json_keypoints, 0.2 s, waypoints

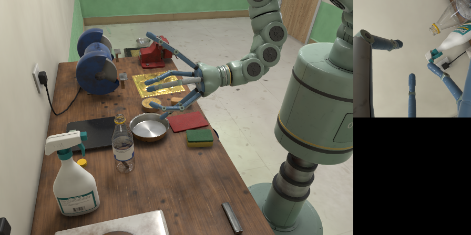R 1 -640 291, -4 -99 -12, 100 -4 -1, 66, tips 0 -39 191, 138 -45 165, 23 32 191, -23 31 191, -138 -45 166. Camera 640 -750 684, -77 23 -60, 26 96 3
{"arm": {"points": [6.0, -520.8, 305.4, -41.4, -638.3, 291.4, 44.1, -641.5, 290.9], "thumb": [0.0, -39.2, 191.1], "index": [138.2, -44.9, 165.4], "middle": [22.9, 31.5, 191.5], "ring": [-22.8, 31.3, 191.4], "little": [-137.8, -44.8, 165.8]}}

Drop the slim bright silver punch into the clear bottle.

{"done": true}
